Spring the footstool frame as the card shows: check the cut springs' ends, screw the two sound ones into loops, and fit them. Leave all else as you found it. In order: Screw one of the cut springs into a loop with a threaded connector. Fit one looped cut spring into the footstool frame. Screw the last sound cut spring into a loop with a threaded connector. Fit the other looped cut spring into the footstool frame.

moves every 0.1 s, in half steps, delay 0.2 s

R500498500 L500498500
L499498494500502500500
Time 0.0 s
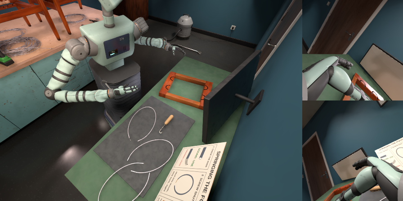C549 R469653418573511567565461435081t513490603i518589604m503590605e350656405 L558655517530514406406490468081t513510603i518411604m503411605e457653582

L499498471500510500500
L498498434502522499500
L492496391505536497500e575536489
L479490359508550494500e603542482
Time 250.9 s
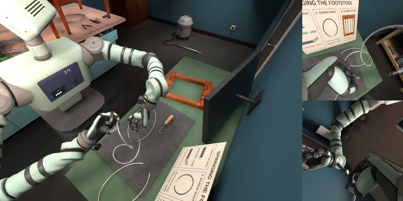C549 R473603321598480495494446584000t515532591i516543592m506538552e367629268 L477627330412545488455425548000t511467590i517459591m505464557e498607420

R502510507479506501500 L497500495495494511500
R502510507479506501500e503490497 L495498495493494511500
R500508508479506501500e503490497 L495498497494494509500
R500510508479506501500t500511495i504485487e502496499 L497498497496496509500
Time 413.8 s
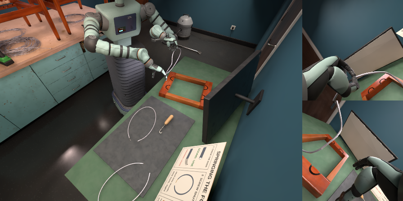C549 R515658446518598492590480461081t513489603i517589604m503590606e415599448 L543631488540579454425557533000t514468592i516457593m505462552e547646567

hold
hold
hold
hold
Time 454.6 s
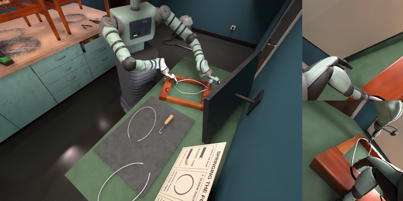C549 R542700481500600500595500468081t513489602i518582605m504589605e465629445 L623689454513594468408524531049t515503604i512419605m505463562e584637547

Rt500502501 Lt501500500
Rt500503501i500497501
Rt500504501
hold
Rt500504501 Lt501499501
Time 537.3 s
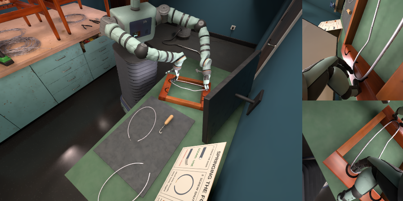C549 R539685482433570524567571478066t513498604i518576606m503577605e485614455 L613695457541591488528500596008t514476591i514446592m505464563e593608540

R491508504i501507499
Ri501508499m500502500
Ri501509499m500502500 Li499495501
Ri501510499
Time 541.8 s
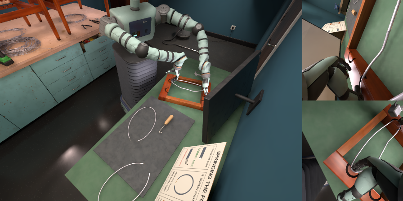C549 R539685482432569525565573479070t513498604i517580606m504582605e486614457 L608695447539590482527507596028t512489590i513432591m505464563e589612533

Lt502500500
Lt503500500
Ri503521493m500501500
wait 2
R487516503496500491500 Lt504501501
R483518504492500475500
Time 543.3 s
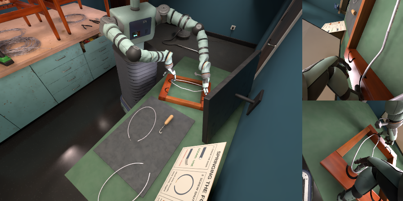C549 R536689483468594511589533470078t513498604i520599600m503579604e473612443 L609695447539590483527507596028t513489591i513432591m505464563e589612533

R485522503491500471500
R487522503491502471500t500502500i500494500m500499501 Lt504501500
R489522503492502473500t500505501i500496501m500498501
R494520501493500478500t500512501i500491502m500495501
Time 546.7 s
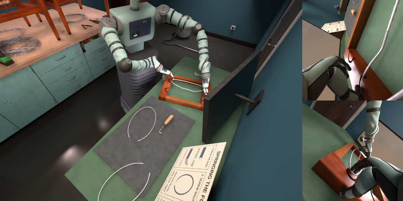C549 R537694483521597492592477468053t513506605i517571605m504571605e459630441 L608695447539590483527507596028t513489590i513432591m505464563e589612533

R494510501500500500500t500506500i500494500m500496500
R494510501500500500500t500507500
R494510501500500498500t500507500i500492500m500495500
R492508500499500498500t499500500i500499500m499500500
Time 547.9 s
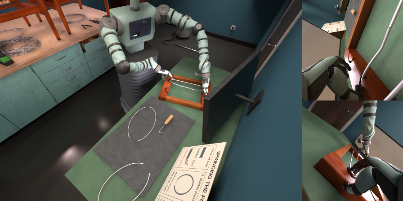C549 R535694484530595490590469469038t513519604i518570605m504569605e455634442 L609695447539590483527506596028t513489591i513432591m505464563e589612533

Rt499493501i500492500m499494500
R496506499500500502500t499493500i500491500m499493500
R496506499i501490500 Lt503501500
Rt500507499i500496500m499498500
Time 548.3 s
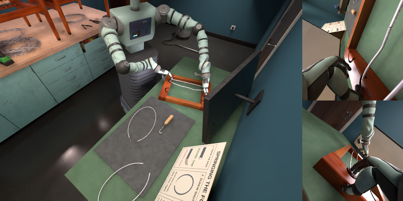C549 R535694484531594489589467469042t513514605i517570605m504568605e455634441 L609695447539590483527507596028t513489590i513432591m505464563e589612533

Rt501519497i500491499m500495499
Rt503530492i500483497m500491498
Rt504534487i500476495m500487497
Rt503530489i500478496m500488497
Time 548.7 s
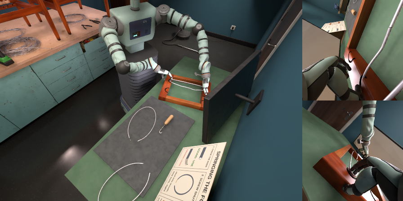C549 R535694484531594489589467470039t512518604i517571605m504568605e455634442 L609695447539590483527507596028t513489590i513432591m505464563e589612533

Rt503526491i500480497m500489498
Rt502522493i500483497m500490498
R499506498500500500500t504534486i500474495m500485497
Rt505538482i500470493m500483496
R499506498500500500500t505539481i500469492
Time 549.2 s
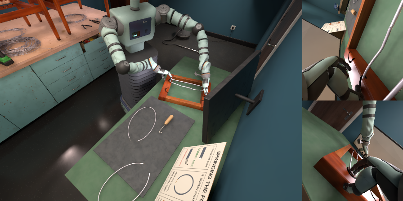C549 R535694484531594489589467470037t513520604i517570605m504568605e455634442 L608695447539590483527507596028t513489590i513432591m505464563e589612533

R499508496499500498500t505539480m500483495
R499508496499500498500t505539480i500469491m499483495
R499508496499500498500t505539480m499482495
R499508496499500498500t505539480
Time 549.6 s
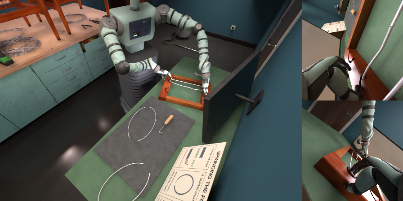C549 R534694484533594489589465470034t513521604i517569605m505567605e454635442 L608695447539590483527507596028t513489590i513432591m505464563e589612533

Ri499469491
R501508496498500500500t505539480
Ri500468491
R501508496500502500500m500482495
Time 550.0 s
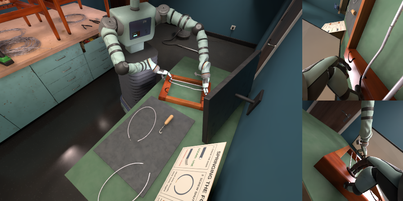C549 R534694484535593488588463470033t513522604i517569605m504567605e454636442 L608695447539590483527507596028t513489590i513432591m505464563e589612533

hold
R501508496t505536483i500471492m500484496
R500498500500500500500t504532486i500475493m499486496 L500500500500500500500
Rt503528489i500478495m499487497
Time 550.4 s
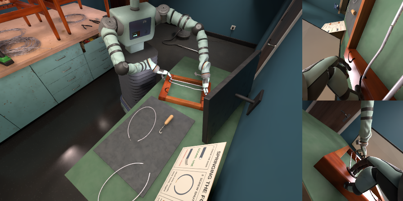C549 R534694484536592487587462470032t513522604i517568605m504566605e453636442 L608695447539590483527506596028t513489590i513432591m505464563e589612533

Rt502525491i500480496m499488497
Rt503527490i500479495
Rt503528489i500478495 Lt501500500
Rt503529489m499488497
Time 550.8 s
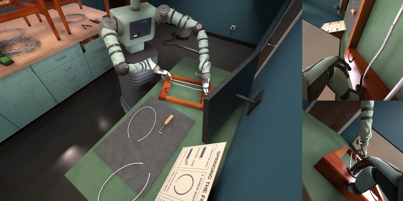C549 R534694484536593488587462470033t513522604i517568605m504565605e453637442 L609695447540590483527506596029t515490591i513432591m505464563e589612533

R500500498t503530488i500477495m500487497
R500502498499498496500t504531488i501476495 Lt500499500
R501506496498498493500t504532487i501476494
R501508496498500493500t503529489i501478495m500488497
R501508496498500493500t502527490i500480495m499489497
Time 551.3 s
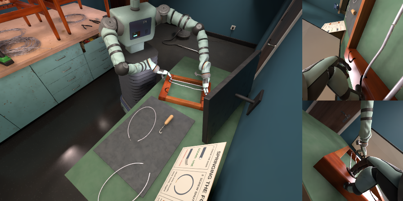C549 R534694484537592487587461471032t513521604i517568606m504565605e453637442 L609695447540590483527506596029t514489591i513432591m505464563e589612533

R501510496497500489500t502522494i500483497m499491498 Lt500500499
R501512496495500486500t501516496i500487498m499493498
R501512496496500485500t501511498i501490499m499494499 Lt499500500
R501510496497500489500t500507499i501493499m499496499
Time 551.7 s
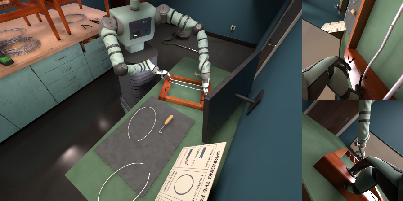C549 R534695484543589485584455471033t513521604i517568606m504565605e451639443 L608695447539590483527506596028t513489590i513432591m505464563e589612533

Ri501492499
Rm499494499
R500498500500500500500 L500498500
Lt499500500
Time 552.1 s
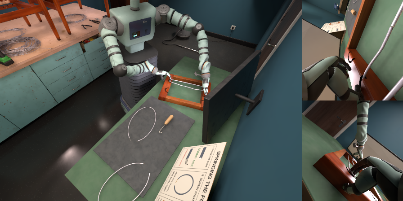C549 R534695484548586484582450473037t513519604i517570606m504567605e450641444 L608695447539590483527506596028t513489591i513432591m505464563e589612533

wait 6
Lt499500500
hold
Lt498500500
hold
hold
hold
hold
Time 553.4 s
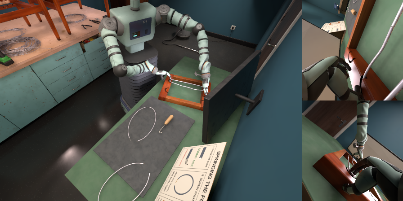C549 R534695484548587484582450473038t513518605i517569605m504567606e450641444 L609695447539590483527506596028t512489591i513432591m505464563e589612534

hold
hold
Lt500500499
hold
hold
Lt500501500
Lt501501500
hold
hold
hold
Lt501500500
hold
Lt502500500
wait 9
Lt502501500
hold
hold
hold
Lt501500500
hold
hold
hold
hold
Lt500500501
hold
hold
hold
hold
Lt499500500
hold
hold
Lt498500500
hold
Lt498499500
hold
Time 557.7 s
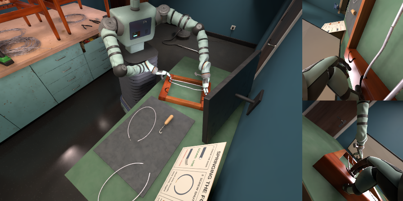C549 R534695484548586484582450473037t513518604i517569605m504567606e449641444 L608695447539590483527506596029t512489591i513432591m505464563e589612534

Lt498499500
hold
hold
Lt498500500
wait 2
R502500499504500509500
R505502497507500520500
R507504496508502525500
R507506496510502527500
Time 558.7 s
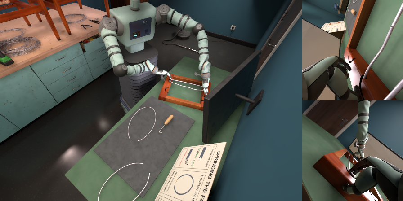C549 R534695483543589486584454472037t513518605i517568605m504566605e450640443 L608695447539590483527506596028t510489591i513432591m505464563e589612534

R505508497508500525500e528472494 Lt501500500
R503510497507500520500t501512498e526474496 Lt503500500
R500512498505500514500t501513498i501494500 Lt502500500
Rt501514497i501493500m500495500 Lt502500500
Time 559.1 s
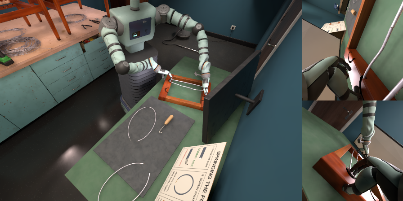C549 R535694483528595491590470469036t512517605i517566604m504565605e455634441 L608695447539590483527506596028t510489591i513432591m505464563e589612533

R498514500t501515497i500492500 Lt502500500
R498514500500502502500t501516497
R498514501t501517496i500491500m499494499
Rt501518495i500490499 Lt502500500
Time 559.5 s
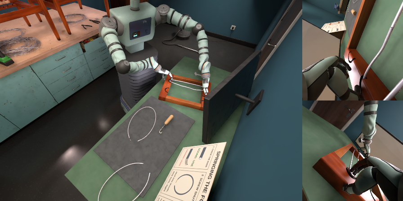C549 R535694483527596491591472469036t513518605i517566605m504565605e456632441 L608695447539590483527506596028t512489591i513432591m505464563e589612533

R498514500t502519495i500489499m500493499
R498514500501500504500t502520495i501488499m500492499
Rt502520495i501487499
Rt502521494
Rt502522493i500485498m500491498
Rt502523493m500490498
Rt503524493i500484498 Lt500501499
Rt503525492i500483498
R498514500501500504500t503526492m500489498
R498516500499500496500t503527491i500482497
R496518499495500486500t503528490i500481497
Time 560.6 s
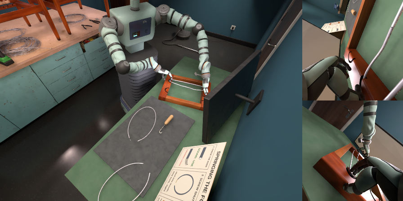C549 R535694483528596491590471469035t512519605i517567605m504566605e455634441 L608695447539590483527506596028t513489590i513432591m505464563e589612533

R494518499494500482500t503529489m500488497
R496518499493500480500t503529489i500479496
R499518498492502482500t503524492i500481497m500488497
R501518496495502486500t502518496i500485498m500490498
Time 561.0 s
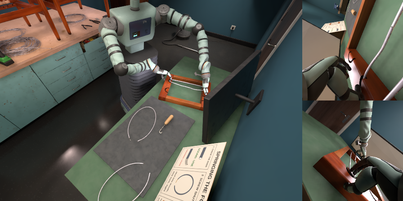C549 R534694484539591487586458471033t512522604i517568605m504567606e452638442 L608695447539590483527506596028t513489590i513432591m505464563e589612533

R503516497t501511498i500488499m499491498 Lt500501500
Rt501506499i501491499m499493498
R502498500500500500500t501505499i501492499
R500498500t501506499
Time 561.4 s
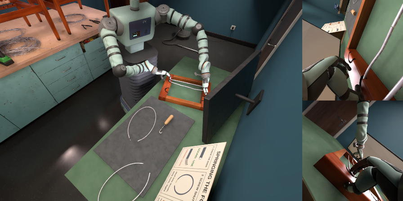C549 R534695484547587484582450472033t512522604i517569606m504567606e449642444 L608695447539590483527507596028t513489590i513432591m505464563e589612533

hold
Rm500493499
Lt499499500
hold
R500502500
hold
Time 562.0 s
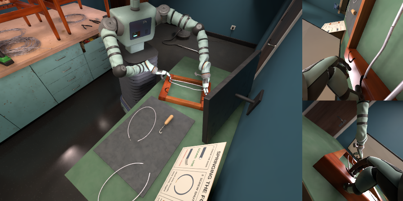C549 R534695484547587484582451472034t512521604i518566605m504568606e448642444 L609695447539590483527506596028t513489591i513432591m505464563e589612534

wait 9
Lt501500500
hold
hold
R500502500501500502500
R502506499505500514500t501506500m500494499 L498502501
R507510498507500522500t501500500i500498500m500496499 L496506501
R507512498508500525500t500495500i500500501m500498499 L498510501
R505514497508502525500t500494500i500500501e526478496 L498512501500500502500t501501499
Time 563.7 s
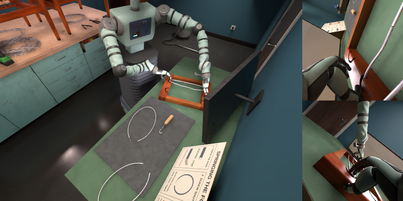C549 R534694484544589485584454472034t512520604i518565605m504567606e449641443 L609695447539590483527506596028t513489591i513432591m505464563e589612534

R505516497508502525500t500492500i500502501m500499500e528478496 L500514502
R507518498508500525500t500495500i500502501m500499500 L500516500t504501500
R505520497507500520500t500497500i500503501
R505522495506500518500t500498500i501504502m500500499 Lt506502500
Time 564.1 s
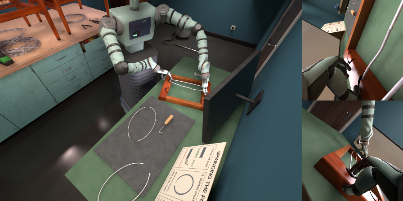C549 R534694484530595490590468469040t512514605i518565604m503568605e454636442 L608696447539590483527507596027t510488590i513432591m505464563e589613533

R505522495506500518500i501505502
R505524497504500515500 Lt507502500
R505524497503500513500i501507502 Lt508503500i500501500
R503526497 Lt509503500
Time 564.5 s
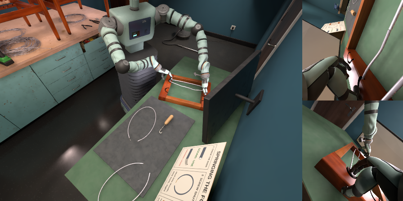C549 R534693484522597493592477469043t512511604i517565604m503569605e456632441 L608696447539590482527507596027t510488590i513432591m505464563e589613533

Ri502508502m500500501
Ri502509502 L502516500t510503500
R503526497502502509500i502510501 Li500501501
Lt511503500
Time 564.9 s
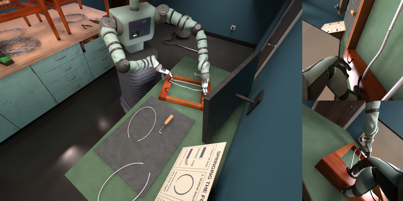C549 R534693484520598494593479469043t512511604i517565605m503568605e457631441 L608696447540590483527506596028t510488590i513432591m505464563e588613533

Ri502510501 Lt512503500
Ri502511501
R505526495503500511500 Lt513503499
R508522494507500522500m500499499
R510518494510500535500m500498499 Lt513504499
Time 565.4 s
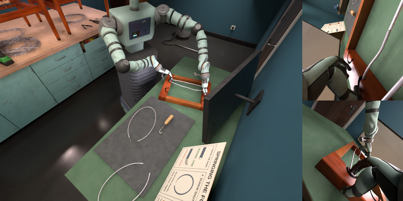C549 R534693484520598494592479468044t512511604i517566605m503569606e457632441 L608696447539590482528506596027t510488590i513432591m505464563e589613533

R512516495513502540500i502512501 Lt514504499
R509516496512502542500e548456507
R507516496513500540500i502514500e547458511
R507516496511500538500i502516500
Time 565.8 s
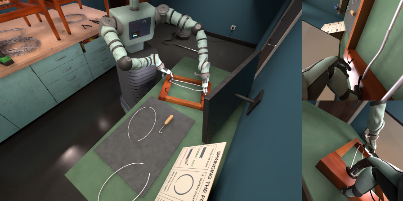C549 R535691483504600499595496468043t512511604i518564605m504568605e462625440 L608696447540590483528506596027t511488590i513433592m505464563e589612533

R507516498511500538500m500501501 Lt513505499
R505516497511500538500i502519501
R505514497512500536500i502520501 Li500499500
R503514497512500536500i501522501
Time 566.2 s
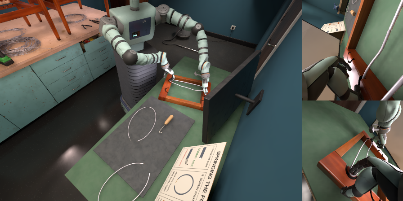C549 R536690483480598507592521468041t512511604i518562604m503567605e470616442 L608696447540590483528506596027t512488590i513433592m505464563e589612533

R502514499510500535500i501524500
R500514500509500531500i501525499
R498514500507500520500i501527499
R494516501503500511500i501528498m500501500 Lt513506500
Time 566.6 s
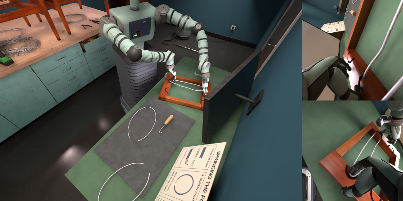C549 R537689483458590515585544471041t512511604i518561605m504567605e477612446 L608696447539590483528506596027t512488590i513432592m505464563e589612533

Ri501529498
Ri501530497 Lt512506500
Ri501531497
Ri501532496
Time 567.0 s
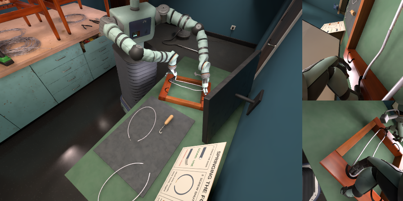C549 R537688483451586517581552472042t512511604i518562605m504568605e479612448 L608695447539590483528506596028t512489591i513432592m505464563e589612533

R496518501501500504500i501532496
R496516499505500503500i501533495
R497514497510500500500i501534495
R499512496513500499500i501535494m500499500
R501510494513502499500i502535494
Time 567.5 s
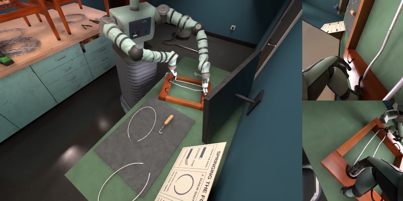C549 R537688483452586520582552474042t512511604i517563605m504568605e478613448 L608695447540590483528506596028t511489591i513432592m505464563e588612533

R503510495517508498500i502536494
R505510495520514495500i502535493 Lt512505500
R505510497520518493500i501535493
R505510497520520495500i501535492
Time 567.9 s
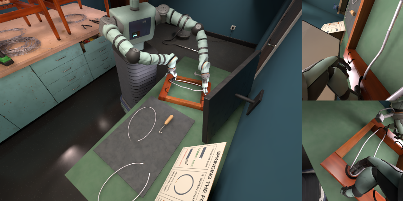C549 R538688482457584534583551477044t512511604i518566606m504568605e472617444 L608695447540590483528506596029t511489591i513432592m505464563e588612533

R506510499513526497500
R505510503504534499500
R505510503500538502500 Lt511505500
R505510503500538502500i502529493m499498500
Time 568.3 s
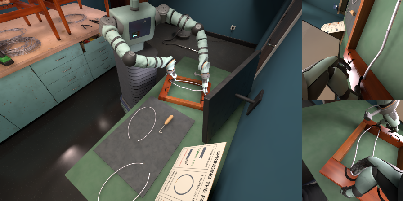C549 R539688482468582548581550468046t512511604i518570605m504569605e469619442 L608695447540590483528506596029t511489591i513432592m505464563e589612533

R505510505501536502500i502526494m498497500
R502508507501536502500i501504499
R500506508501538502500i499477506 Lt511504500
R500506508501536502500i499472506m498502502
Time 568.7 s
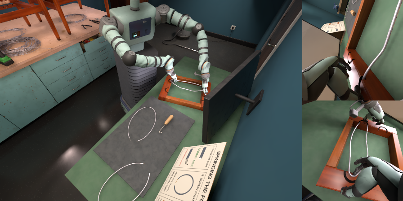C549 R541688483482582554569550447059t512511604i519598599m504566604e468618441 L608695447539590483528506596029t511489591i513432592m505464563e589612533

R499506506501520502500i499478503
hold
Rm499503502
Rm499504502
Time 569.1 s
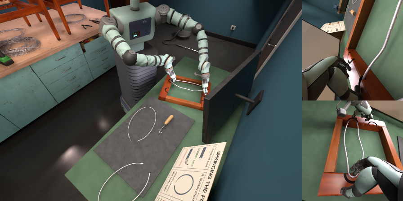C549 R542688483493582557557550435045t512510604i518570605m503565605e469617441 L608695447540590483528506596029t512489591i513432592m505464563e589612533

Ri500499500
Rm499505502
Lt510504500
R499508506495494513500m498505502
R501508506488486524500m498506502
R503508505485484527500
R501508504483482527500m498507501
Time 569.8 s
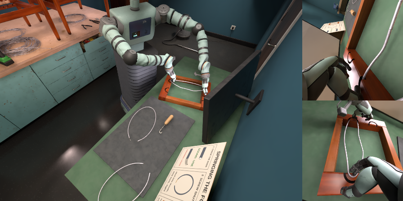C549 R541688484489583554557550435043t512511605i518568605m504565605e471615442 L608695447540590483528506596029t511489591i513432592m505464563e589612533

R498508501488476518500m498508501
R494508499494472507500t500499500i500501500m498510501
R490506498497470503500m498511502
R490506498498468501500i500501500m498513502
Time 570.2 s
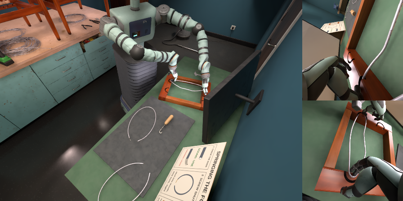C549 R542689484468585541558552437043t512511604i518568605m503565605e480612449 L608695447539590483528506596028t512489591i513432592m505464563e589612533

R490506498498468501500
R490506498498468501500t500499500m499514502
R491506496497468503500m499515501
R488508497496470501500t500498500i499499500m499517501
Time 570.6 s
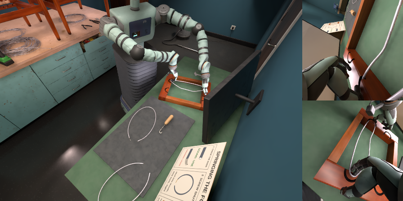C549 R540689483459587529572550451046t512510604i518571605m503566605e479613449 L608696447539590483528506596028t511489591i513432592m505464563e589612533

R488512499496478493500m499517501
R486514499496486485500t500497500i500498500m499518500
R485516501494490482500m498520500
R486520499494492482500m498520500
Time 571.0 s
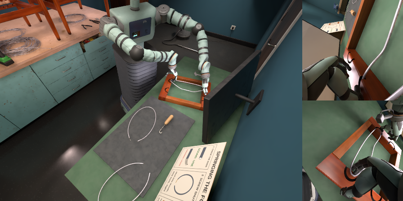C549 R539689483457589516582546466049t512509605i517574605m503567605e478613448 L608695447539590483528506596028t511489591i513432592m505464563e589612533

R486520499493494478500m498521501 Lt510505500
R487522501492498473500i501495501m498522501
R489524502493500471500m498522502
R489526502492500473500i501493501m498523502e471536493
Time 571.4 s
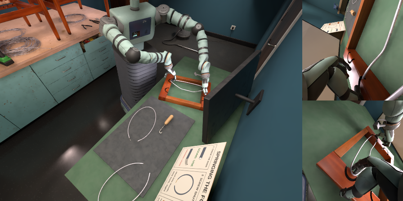C549 R538690482473596508591528469053t512507605i517576605m504569603e472615443 L608696447539590483528506596028t511489591i513432592m505464563e589612533

R489528502490500473500e470540497
R491528502490500473500i501492500m498523502e467550500 Li500501499
R491530502492500473500e465554502
R491520504493500471500i500491500m500493500e464550504
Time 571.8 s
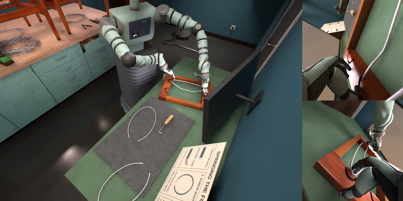C549 R537692483499600500595501468055t512506605i518575606m503573604e466621441 L608696447540590483528506596028t511489591i513432592m505464563e588612533

R490514506491500469500m501483500e463548508
R490512506491500471500i499490500m502483500
R493506504497500487500i499489500m501487499 Li500499500
R495500503501500504500i499488500m501490499 Li500499501
